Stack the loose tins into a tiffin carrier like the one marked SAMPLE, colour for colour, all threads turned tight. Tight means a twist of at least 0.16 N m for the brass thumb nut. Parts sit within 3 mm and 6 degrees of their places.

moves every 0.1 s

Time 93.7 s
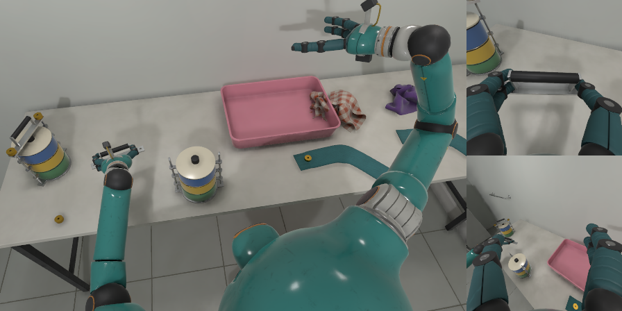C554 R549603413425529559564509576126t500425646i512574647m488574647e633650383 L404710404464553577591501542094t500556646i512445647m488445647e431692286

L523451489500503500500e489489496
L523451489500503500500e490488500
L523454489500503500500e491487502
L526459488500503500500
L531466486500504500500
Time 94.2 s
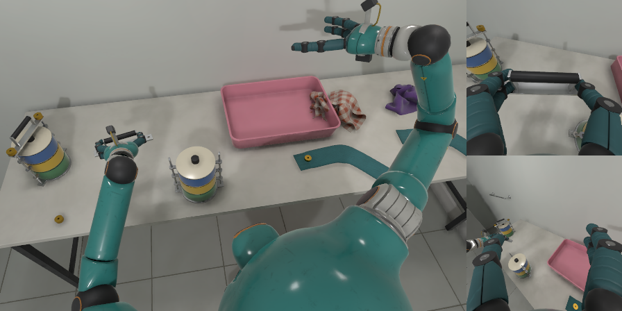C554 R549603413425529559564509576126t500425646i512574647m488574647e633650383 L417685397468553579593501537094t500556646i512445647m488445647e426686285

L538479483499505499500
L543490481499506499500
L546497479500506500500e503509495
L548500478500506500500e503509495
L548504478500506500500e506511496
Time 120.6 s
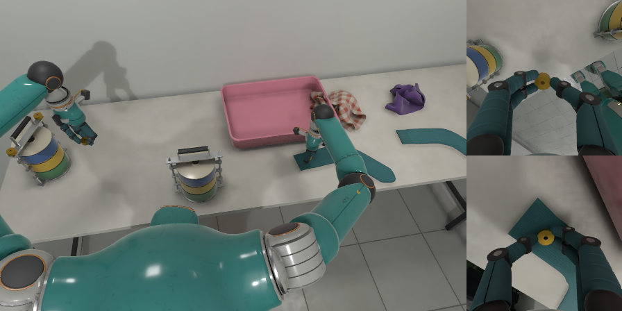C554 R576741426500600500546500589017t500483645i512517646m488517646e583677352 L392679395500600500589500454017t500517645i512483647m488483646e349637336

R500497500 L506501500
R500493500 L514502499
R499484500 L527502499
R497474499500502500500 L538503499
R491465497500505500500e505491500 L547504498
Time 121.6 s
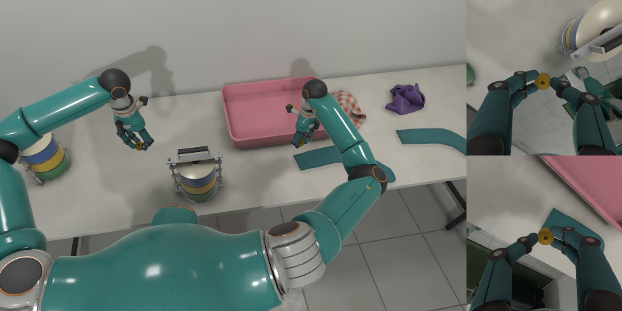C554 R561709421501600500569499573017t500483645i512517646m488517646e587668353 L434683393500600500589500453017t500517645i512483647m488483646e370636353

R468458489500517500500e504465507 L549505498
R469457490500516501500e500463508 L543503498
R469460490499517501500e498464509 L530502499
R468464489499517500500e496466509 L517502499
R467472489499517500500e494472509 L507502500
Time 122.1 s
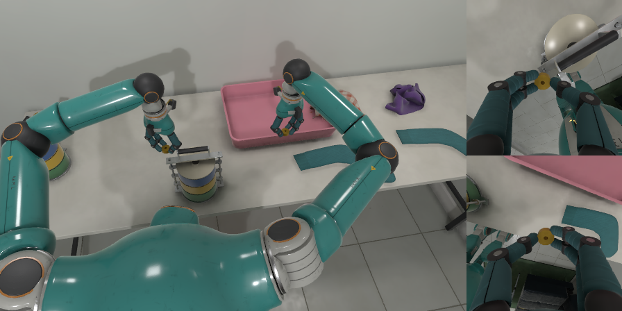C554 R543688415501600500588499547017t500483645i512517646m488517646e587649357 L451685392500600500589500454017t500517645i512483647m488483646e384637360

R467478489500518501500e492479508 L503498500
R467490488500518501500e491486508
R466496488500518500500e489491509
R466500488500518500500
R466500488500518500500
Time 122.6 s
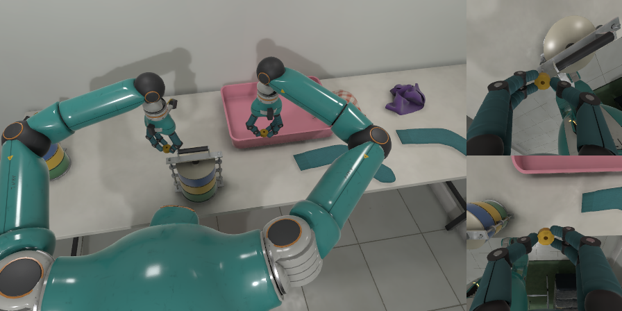C554 R525684409501600500599499515017t500483645i512517646m488517646e581642362 L452684392500600500589500453017t500517645i512483647m488483646e385636360

R466500488500519500500
R466499488500519500500
R466500488500518501500e483494512
R466500488500518501500e482490511
R466500488500518500500e479495512
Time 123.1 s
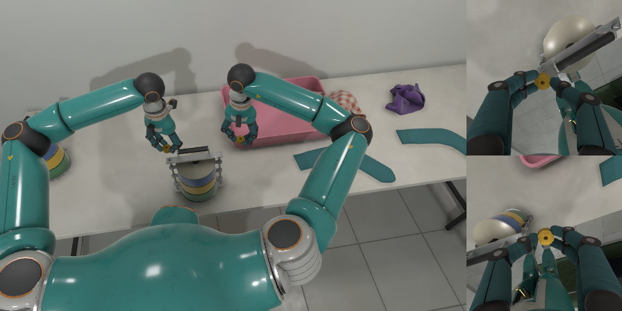C554 R508684403500600500599500484017t500483645i512517646m488517646e572640369 L452684392500600500588500453017t500517645i512483647m488483646e385636360

R467500488500518500500e478499513
R469501489499517500500
R472499490500515500500
R480498493500511500500 L500498500500500500500
R489500495500507501500
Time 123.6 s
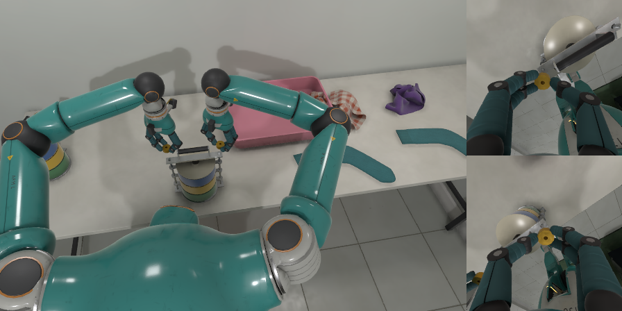C554 R491684398501600500589499455017t500483645i512517646m488517646e561640375 L452684392500600500589500453017t500517645i512483647m488483646e385636361

R495501498
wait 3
L500500500
hold
hold
R500504501500500499500 L500505500500499500500
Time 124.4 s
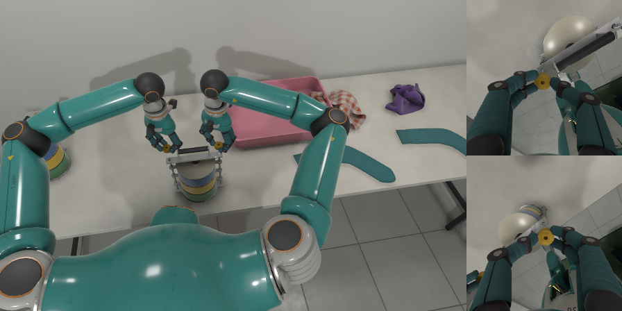C554 R491685398500600500589500454017t500483645i512517646m488517646e560641376 L452684392500600500589500454017t500517645i512483647m488483646e385637361

R500508502 L500510500
R500512503 L499515500500499500500
R500513503 L499517501
R500512501 L500515501
R500508500 L500510500
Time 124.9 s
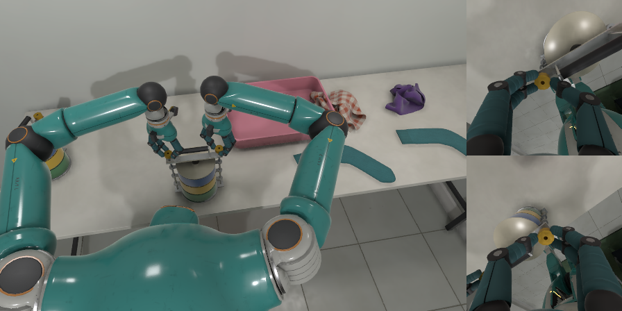C554 R491690399501600500589499454017t500483645i512517646m488517646e560643376 L452692392500600500589500455017t500517645i512483647m488483646e384641361

R500506500 L500508500
R500506500 L500507500
R500505500 L500505500
R500503500500503500500 L500503500500503500500
R500501500500520500500 L500501500500520500500
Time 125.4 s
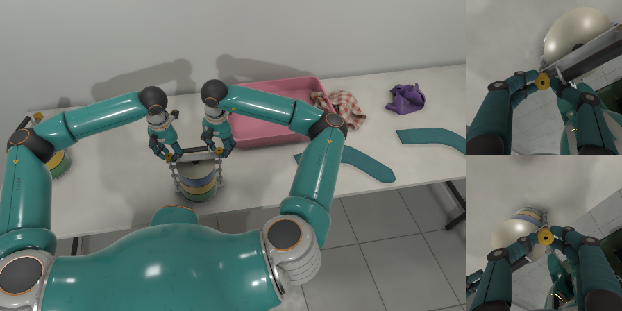C554 R491693399501600500586499449017t500483645i512517646m488517646e560645376 L451695392500600500586500450016t500517645i512483646m488483646e384643361

R500501500500539500500 L500500500500539500500
R501500501500548500500 L500499500501548500500
R501500501500549500500t500508497i500493497m500495499 L499499500501549500500e499497499
R501500500501549499500 L499499500500549501500
R501500500500549499500 L500499500500549501500
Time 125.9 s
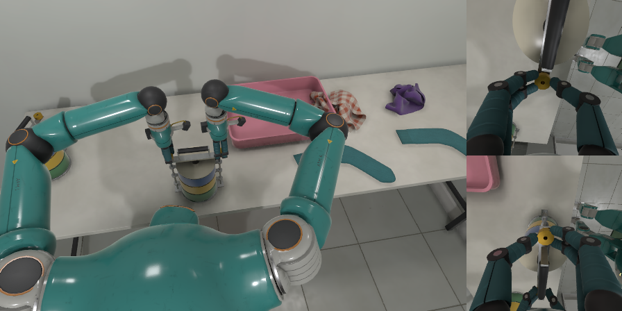C554 R491693399501600500515500401017t500482645i512517646m488517646e561645375 L451695392500600500515500401016t500517645i512483646m488483646e384643360

R501500500500549500500 L500500500501549501500
R501499500500546500500t500509497i500492497 L500499500501546500500
R501499499500529500500 L500499500500529500500
hold
Rt500511496m500493498
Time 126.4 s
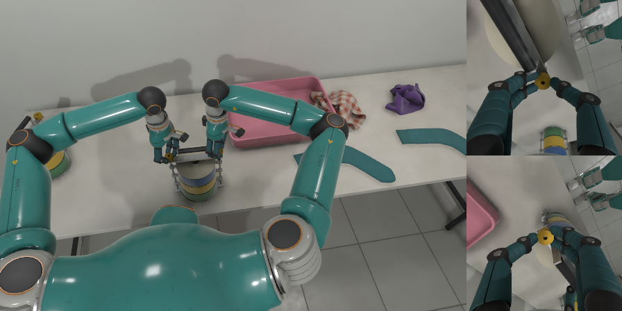C554 R491693399500600500462500407017t500482645i512517646m488516646e561645375 L451695392500600500463500407016t500517645i512484646m488483646e384643360

Rt500512496i500491497m500492498
R500500500t500510496i500493497m500494498 Lt500491497i500508498m500507498
R500500500500499500500t500503499i500497499m500498499 L500499499500499500500t500497499i500503499m500503499
R500500500500494500500t500499500i500501500m500501500 L501500499500494500500t500501500i500499500m500499500
R500500500500476500500t500497500i500502500m500502500 L501500500500477500500t500502500i500498500m500498500
R500500500500459500500i500502500m500503500 L501500500500459500500t500503500i500497500m500497500e500497500
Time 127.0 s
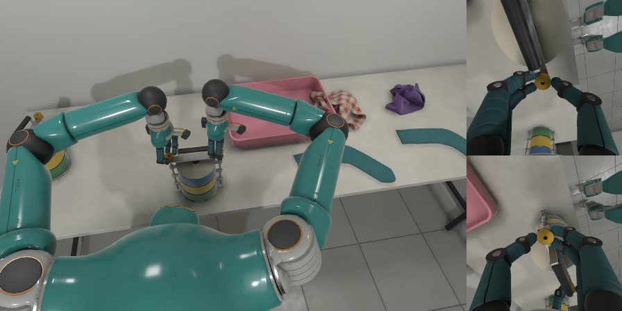C554 R491693399500600500478500402021t500480645i512519646m488518646e561645375 L451695392500600500478500402020t500519646i512482647m488481647e384643360

R499500500500451500500 L500500500499450499500
R499499499500449500500 L500500500499449499500
R499499499500449500500 L500500500499449500500m500500499
R499500500500449500500 L501500500500448500500t500498500i500502500m500503500
R499500499500449501500t500503499i500498499m500498499 L501500501500449499500t500496499i500503499m500502500e500498500
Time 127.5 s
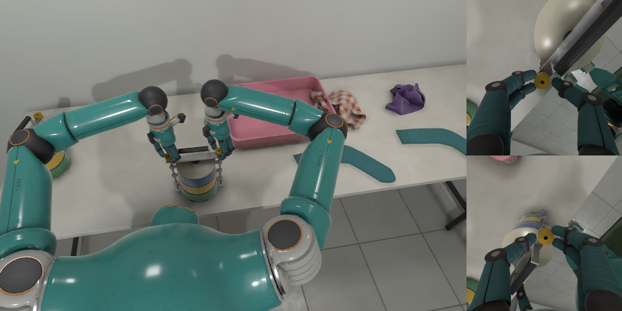C554 R491693399501600500573499432024t500479645i512520646m488520646e560645375 L452695392500600500574500433023t500520646i512480647m488480647e384643360

R500500499499456501500t500506498i500495499m500495499 L500500501500456499500t500493498i500506498m500505499
R500500500500493500500t500508497i500493498m500494498 L500500500500493500500t500492497i500507498m500506498
R500500501500533499500t500506498m500495499 L500500499500534501500t500496499i500503499m500503499
R500500501500552500500t500503499i500497499m500498499 L499500499500552501500t500496499i500504499m500503499
R501500500501555500500m500498500 L499500499501555500500t500497499
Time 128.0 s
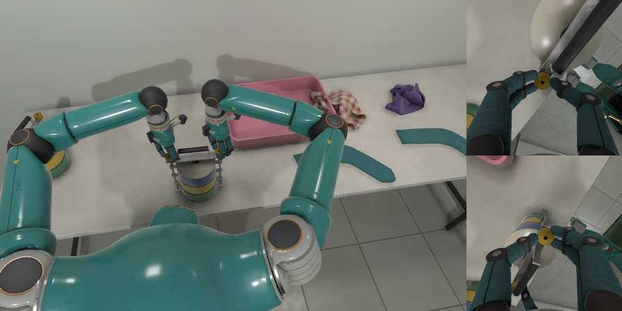C554 R491693399500600500551500414018t500482644i512518646m488517646e560645375 L451695392500600500552500415018t500517645i512482646m488482646e384643360

R501500500501555499500t500504499i500496499m500497499 L499500499501555500500
R501500500500556499500t500503499i500497499 L499500500500556501500i500503499m500502499e499497500
R501500500500556500500t500501500i500499500m500499500 L500500500500556501500t500499500i500501500m500501500
R501500500500548500500t500499500i500501500m500501500 L500500500501548500500t500501500i500499500m500499500
R500500500500509500500i500502500m500502500 L500499500500509500500t500502500i500498500m500498500
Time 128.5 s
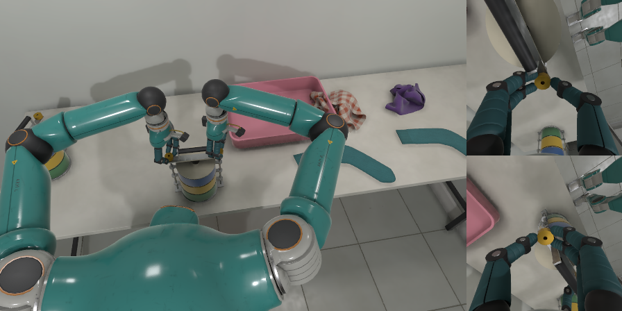C554 R491693399501600500464500407020t500481645i512518646m488518646e561645375 L451695392500600500465500406020t500518645i512481646m488481646e383643360

R499500500500467500500 L501500500500467500500t500502500i500498500m500498500
R499500500500448501500 L502500500500449500500
R499500500500445501500 L501500500499445499500i500499500e500498500
R499500499500445500500 L500500500499444499500m500501500
R499499499500445500500t500501501i500501501m500499501 L500500500500445499500t500499500i500502500m500499500
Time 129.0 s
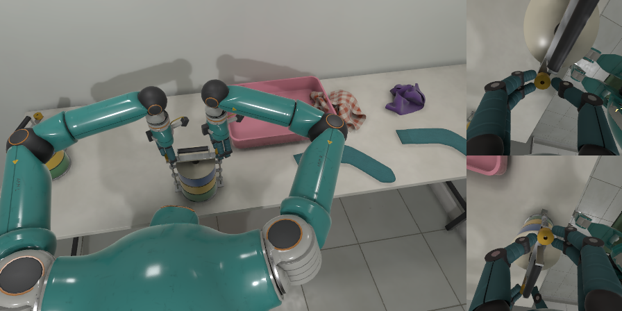C554 R491693399501600500555500417022t500481644i512520646m488519646e561646375 L451695392500600500556500417023t500520645i512480646m488480646e384643360

R499500499500445500500t500501500i500499500 L501500500500445499500t500498500m500502500
R500500499500452500500t500504499i500496499m500497499 L500500501499452500500t500495498i500505499m500504499
R500500500500491500500t500507497i500494498m500495498 L500500500499491500500t500493497i500506498m500506498
R500500501500532500500t500506498e500496500 L500500500500532500500e499497500
R501500501500551500500t500506498i500494499m500496499 L499499500501551500500t500496499i500504499m500503499
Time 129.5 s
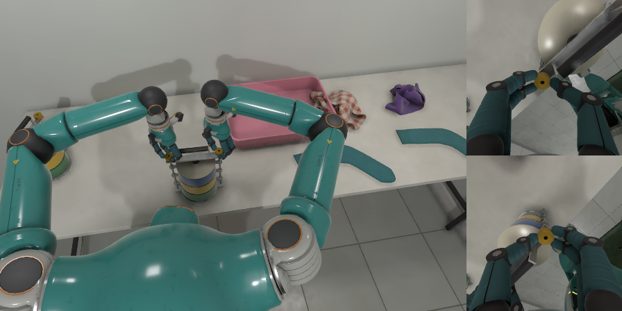C554 R491693399501600500575500434018t500483644i512519646m488517645e560645376 L451695392500600499576499435018t500517644i512482646m488481646e384643361

R501499501500555500500 L500499499501555501500
R501499501500555500500 L500500499501555501500t500495499
R501500500500556499500t500505499i500496499 L500500500501556500500t500497499i500503499m500502500
R501500500500556499500t500502500i500499500m500499500 L500499500501556500500t500499500i500501500m500501500
R501500500500548500500t500499500i500501500m500501500 L500500500500548501500t500501500i500499500m500499500e500497500
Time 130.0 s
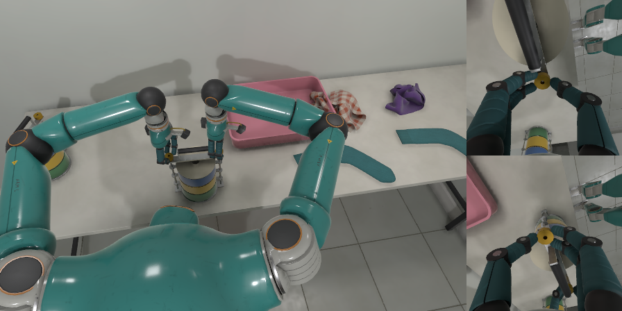C554 R491693399501600500481500402019t500482645i512519646m488517646e561645375 L451695392501600500482500402019t500518645i512482646m488481646e383643360

R501500500500509500500i500502500m500502500 L501500500500510501500t500502500
R500500500500467500500 L501500500500467500500i500499500
R499500500500449500500 L500500500499448499500
R499500500500446501500 L500500500499445499500
R499500499500445501500 L501500500500445499500
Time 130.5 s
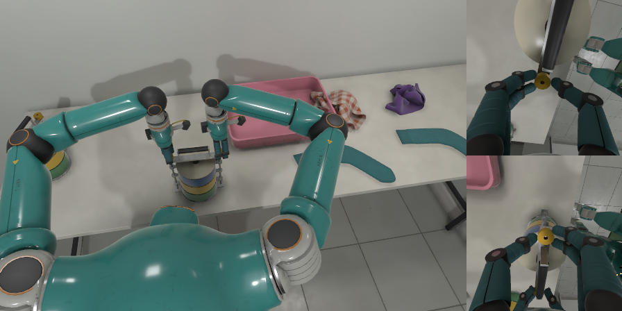C554 R491693399500600500527500404022t500481645i512521646m488519646e561645375 L451695392500600500528500404022t500519645i512480646m488480646e384643360

R499500499500445500500t500498501i500497500m500502501 L501500500500445499500m500503500e501497500
R499500499500444500500t500501500i500498499m500499500 L500500501499445499500t500499500i500502500m500501500
R499500499500452500500t500505499i500496499m500497500 L500500501499453500500t500495499i500504499m500504499
R500501500500491500500t500508497i500494498m500494498 L500501499500491500500t500493498i500506498m500505499
R501500501500533500500 L500500499501532500500i500506498
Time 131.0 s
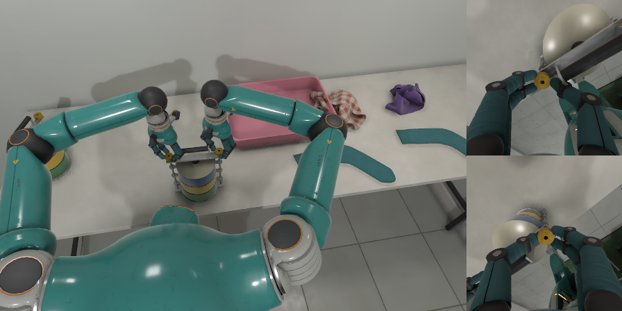C554 R491693399501600500581499442019t500482645i512518646m488518646e560645376 L451695392500600500582500443019t500517644i512481646m488482646e384643360

R501500501500552500500t500507498i500493499m500495499 L500500500500552501500t500496499m500503499
R501500501500555500500m500495499 L500500500500556501500
R501500501500555500500i500494498 L500500500501555500500t500496499e498497499
R501500500500556499500t500505499i500496499m500496499 L499500500501555500500t500497499i500504499m500501500
R501500500500556499500t500502499i500499499m500499499 L499500500501555501500t500499500i500501500
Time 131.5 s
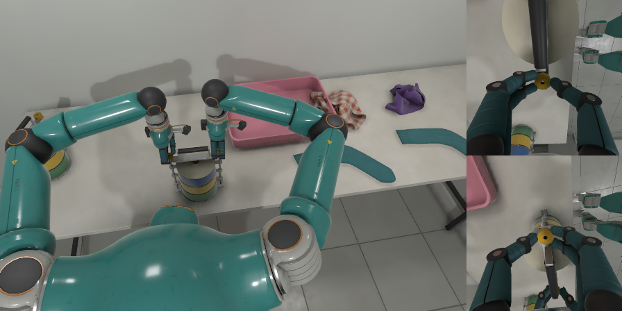C554 R491693399501600500502500400019t500482645i512518646m488517646e561645375 L451695392501600500503500400018t500517645i512482646m488482646e384643360

R501500500500548500500t500499500i500501500m500501500 L500500500500548501500t500501500i500498500m500499500
R501500500500509500500t500498499i500502500m500502500 L500500500500510500500t500502500i500497500m500498500
R500500499500467500500 L501500500500468500500
R499500500500449500500m500501500 L501500500499449500500i500499500
R499500500500445500500i500501500 L501500500499445499500e500497500
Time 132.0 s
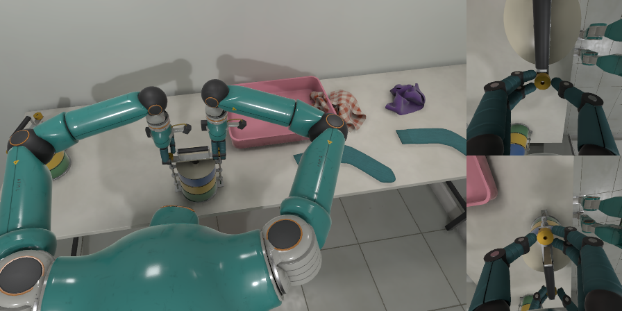C554 R491693399501600500517500401023t500480644i512520646m488519646e561646375 L451695392500600499517499402023t500520645i512479646m488480646e384643360

R499500500500445501500t500499501m500501500 L501500500500445499500
R499500499500444501500t500502501i500498500m500498500 L500499500500444499500t500499501i500503501m500499501
R499500499500445500500t500501500m500499500 L500500500499445499500t500499500i500501500m500501500
R499500499500453500500t500504499i500495499m500496499 L500500501499452500500t500495499i500503499m500504499
R500500500500491500500t500507497i500493498m500493498 L500500500500491500500t500493497i500505498m500506498
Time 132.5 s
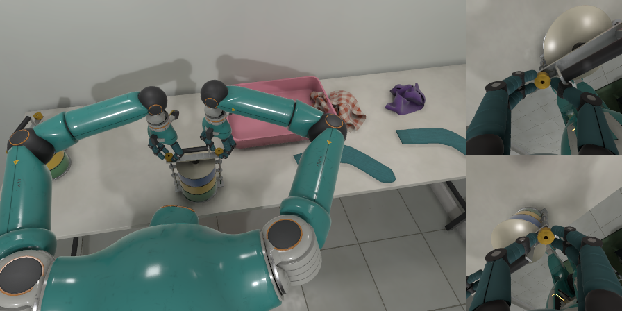C554 R491693399501600500588500453020t500481645i512519646m488518646e560646375 L452695392500600500589500454020t500518645i512481646m488481646e384643360

R501500501500532500500 L500500500501532500500
R501500501500551500500t500506498e501496500 L500500500501551501500t500495498i500505499m500505499e499497500
R500500501500555500500 L500500500501555501500t500497499i500504499m500503499
R501500501500556499500t500505499m500496499 L499500500500556501500
R501499500500555499500t500504499i500496499m500497499 L499500500500555501500i500503499
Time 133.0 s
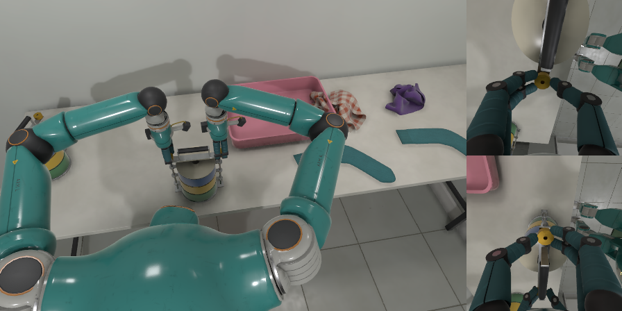C554 R491694399501600500512500401018t500482644i512517646m488517646e561645375 L451695392500600500513500401018t500517644i512482646m488482646e384643360

R501500500500555500500t500501500i500499500m500499500 L500500500500555500500t500499500i500501500m500501500
R501500500501548500500t500499500i500501500m500501500 L500500500500548500500t500501500i500499500m500499500
R500500500500510500500t500499500i500502500m500502500 L501500500500511500500t500501500i500498500m500498500e500497500
R499500500500471500500 L502500499500471500500
R499500500500452500500 L501500500500452500500
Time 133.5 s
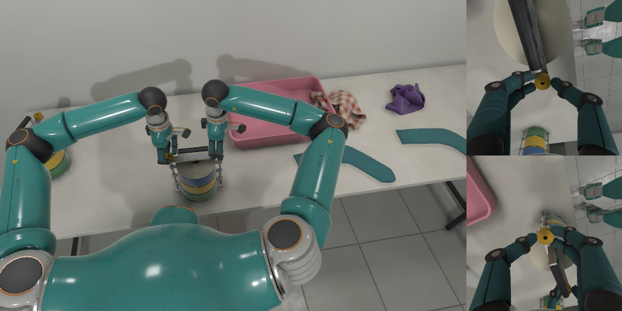C554 R491693399500600500484500401021t500480645i512519646m488518646e561645375 L451695392500600500485500401022t500519645i512480646m488480646e384643360

R499500500500448500500 L500500500500448499500
R499500499499447500500t500500499 L500500500499447499500
R499500499499448500500t500501501i500501500m500499501 L501500501499448499500t500502501i500502501m500503501
R499500500500448501500t500501500i500498500m500499500 L501500501499448500500t500499500i500501500m500501500e501498500
R500500500500452501500t500505499i500496499m500497499 L500500500500452500500t500495499i500503499m500503499
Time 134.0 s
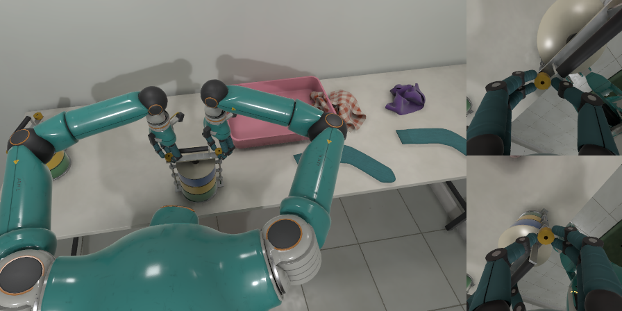C554 R491693399500600500579500439021t500481645i512520647m488518646e560645376 L451695392500600500580500440022t500519645i512481647m488481646e384643361

R500500499500470500500t500507497i500493498m500495498 L500500500500470500500t500492497i500505498m500505498
R500500499500489500500t500506498 L500500500500489500500i500505498
R500500500t500506498m500495499 Lt500493498i500506499m500506499
Ri500494498m500496499
R500500500500504500500 L500500500500504500500
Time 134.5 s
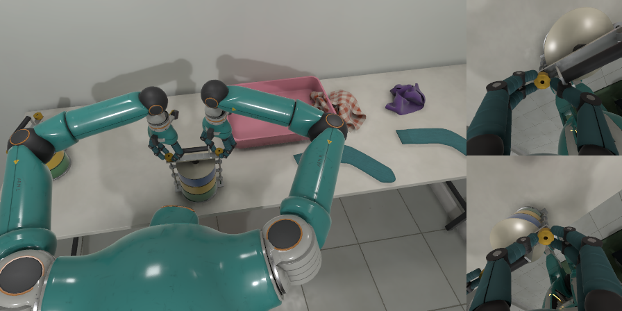C554 R491693399501600500589499454018t500483644i512518646m488517646e560645375 L452695392500600500589500455019t500517645i512482646m488481646e384643361

R500500500500522500500 L500500500500522500500
R500500500500542500500 L500500500500541500500t500494498m500504499
R500500501500551500500 L500500500501550500500t500495498i500504498m500503499
R501500500500552499500 L500500500501552500500i500504499e499498499
R501500500500552499500 L500500500500552500500t500496499i500503499m500502499
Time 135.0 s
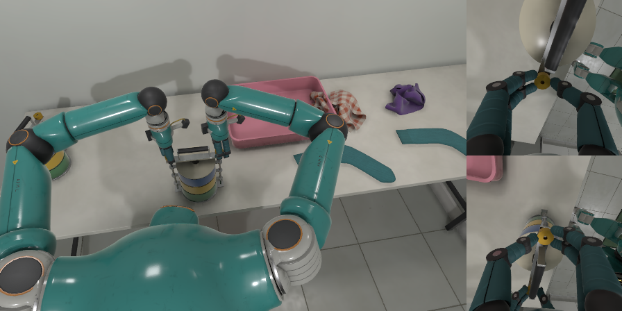C554 R491693399501600500528500404018t500482644i512518646m488516646e561645375 L451695392500600500529500404019t500518645i512481646m488482646e384643360

R501500500500552500500t500505499i500496499m500497499 L500500500500552501500t500497499i500502499
R501500500500552500500t500502500i500499500m500499500 L500501500501553501500t500499500i500501500m500501500
R501500500500544499500t500499500i500501500m500501500 L500501500501545500500t500501500i500499500m500499500
R500500500500507499500i500502500m500502500 L500500501500507500500t500502500i500498500m500498500
R499501500500468500500 L500500500499467500500m500498500e500497501
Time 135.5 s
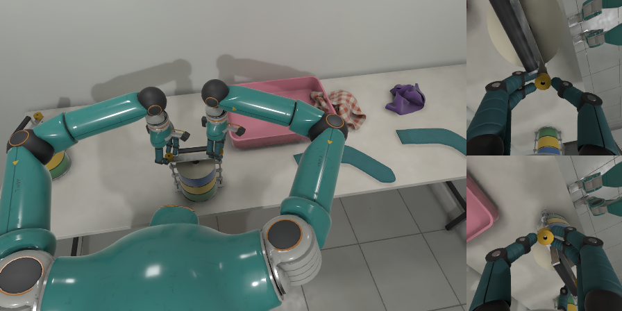C554 R491693399501600500469500405020t500481645i512519646m488518646e561645375 L451696392500600500470500405021t500519645i512481646m488480646e384643360

R499500500500449501500 L501500500499449499500i500499500
R499500500500445501500 L501500500500445499500
R499499499500444500500 L500499500500445500500t500501500
R499500499500445500500t500498501i500497501m500499501 L500500500499445500500t500499500i500503500m500503500
R499500499500445500500t500501500i500498500m500499500 L501500501499445499500t500498500i500502500m500501500
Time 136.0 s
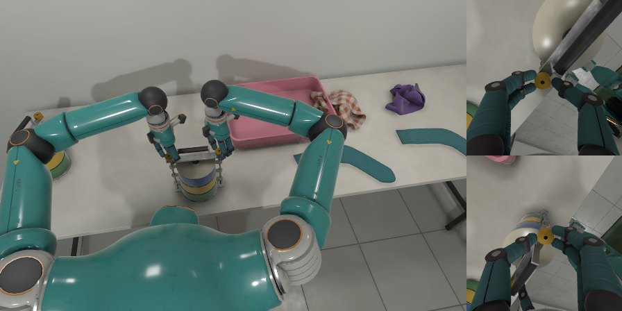C554 R491694399501600500564500423022t500481645i512520646m488519646e560646376 L451695392500600500564500424023t500520645i512480646m488480646e384643361

R500500499500452501500t500505499i500496499m500497499 L501500501500452499500t500494498i500504499m500504499e500498500
R500500500500491500500t500508497i500495498m500495498 L500500500500491500500t500492497i500505498m500506498
R500500501500532500500e500496500 L500500499500532501500
R501500501500551500500t500506498m500496499 L499500499501551501500t500493498i500506498
R501500501500555500500t500504500m500497500 L499500500501555500500i500505499
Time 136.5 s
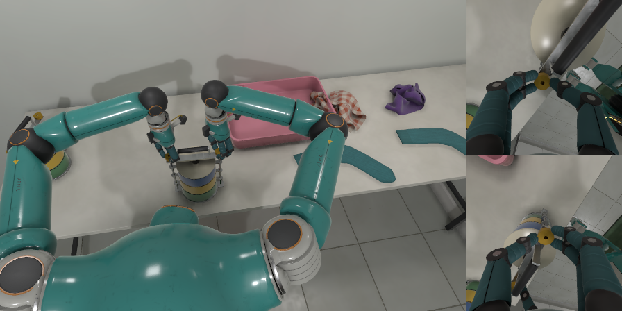C554 R491694399500600500560500420018t500483644i512519646m488517646e561645375 L451696392500600500561500421018t500517644i512482646m488481646e384643361

R501500501500556499500t500504499 L499500500500556500500
R501500500500556499500t500504499i500496499 L499499500500556501500t500495499i500504499m500504499e500497500
R502500500500556500500t500501499i500499499m500499499 L500500500501556501500t500498500i500501500m500501500
R502500500500548500500t500499499i500501500m500501499 L500500500501547500500t500501500i500499500m500499500
R501500500500509500500i500502500m500502500 L500500500500508500500t500501500i500498500m500498500
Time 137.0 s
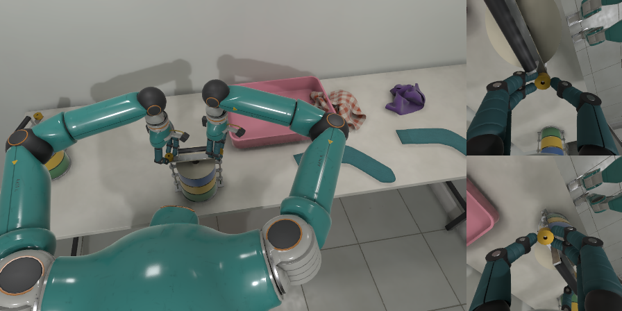C554 R491694399500600500464500407021t500481645i512519646m488518646e561645375 L451696392500600500465500406020t500518645i512482646m488480646e384643360

R500500500500467500500 L501500500499468500500
R499500500500448500500m500501500 L501500500499449500500
R498500500500445500500 L501500500500445499500t500500499m500501500e500498500
R498500499500445500500 L501500501500445499500
R499500499500445501500t500497501i500497500m500502500 L500500501499445499500t500501500i500502500m500499500
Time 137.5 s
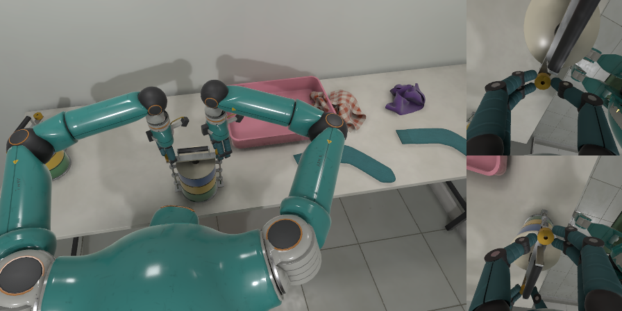C554 R491694399501600500556500417022t500481644i512521646m488519646e560645376 L451696392500600500556500417021t500519644i512481646m488480646e384643360

R500500499499444501500t500500501i500499500m500500501 L500500500499444500500t500498500m500501500
R500500499500453500500t500504499i500496499m500497499 L501500500500453500500t500495499i500504499m500504499
R499500500500492500500t500508498i500495499m500494499 L501500500500492500500t500492497i500505498m500506498
R500500500500532500500i500495499m500494499 L500500500500532500500i500505498e499497499
R501500501500551500500t500506498i500495498 L499500499501551500500t500493498i500506499
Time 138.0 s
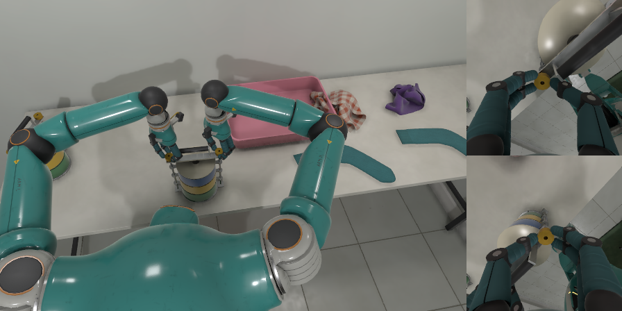C554 R491694399500600500568500427019t500482644i512518646m488518646e560646375 L452696392500600500569500427019t500517644i512482646m488481646e384643361

R501500501500555499500t500506498i500495498m500494498 L499500499501555501500i500505499m500505499
R501500500500555499500i500495499 L499500500500555501500
R501500500501555500500t500505499i500497499m500496499 L499500500500555501500t500495499i500504499m500504499
R501500500501556500500t500502500i500499500m500499500 L499500500501556500500t500498499i500501499m500501499
R501500500500548500500t500499500i500501500m500501500 L500500500501548500500t500501500i500499500m500499500e498497500
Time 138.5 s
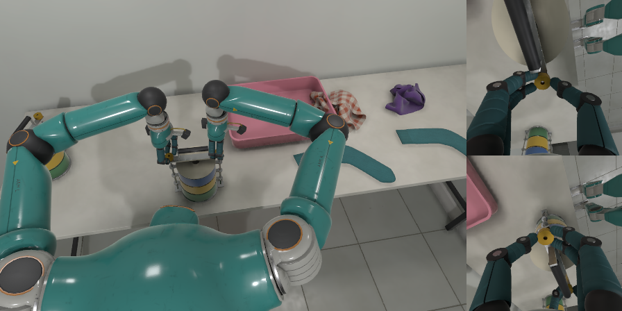C554 R491694399500600500481500402018t500482645i512517646m488518646e561646375 L451696392500600500482500402019t500517645i512482646m488481646e384644360

R500500500499510500500t500498500i500502500m500502500 L500500501500509500500t500501500i500498500m500498500
R499500500500468500500 L500500501499468500500
R499500500500448500500 L501500500499449500500m500499500
R499500500500444500500 L501500500500445499500t500500499m500502500
R499500500500445500500 L501500500500445499500m500502500
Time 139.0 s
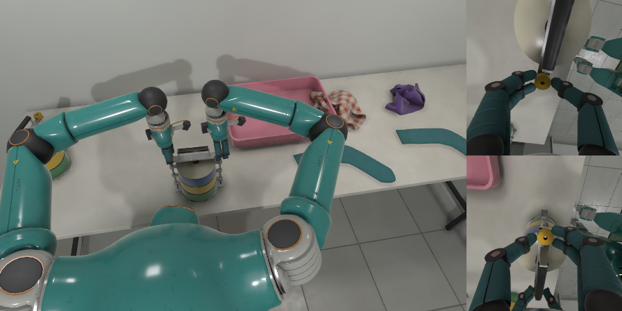C554 R491694399501600500528500404023t500480645i512519646m488520646e561646375 L451696392500600500528500404022t500519645i512480646m488479646e384643360

R499500499500445500500t500502500i500498500m500498500 L500500501499445499500t500501501i500502501m500502501e501498500
R499500499499445500500i500499500 L501500501499445499500t500499500i500501500m500500501
R499500499499452500500t500505498i500496499m500496499 L501500500500452500500t500496499i500503499m500503499
R500501500500491500500t500507497i500494498m500495498 L500501499500491500500t500491498i500507498m500506498
R500500501501533500500t500506498 L499500499500532501500t500493498i500506498m500505498
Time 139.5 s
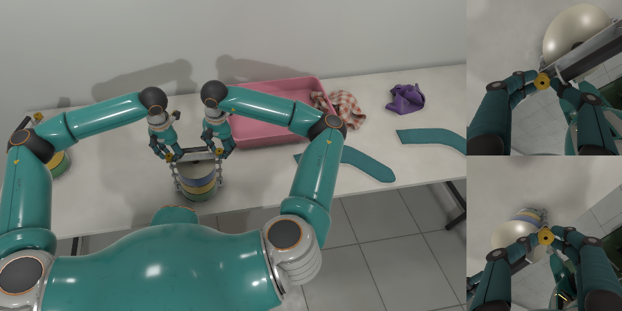C554 R491694399501600500581499442018t500483644i512519646m488517645e560646376 L452696393500600500582500442018t500517645i512482646m488482646e384643360

R501500501500552500500m500497499e502496499 L499500499500551501500i500507498
R501500501500555500500 L499500500501555501500t500496498i500505498m500503499
R501500500501555500500t500506498m500496499 L499500500501556500500
R501500500501555500500t500504499i500496499m500497500 L499500500500555500500t500496499i500504499m500502499e498498500
R501500500500556500500t500501500i500499500m500499500 L499500500500555501500t500498500i500501500m500501500
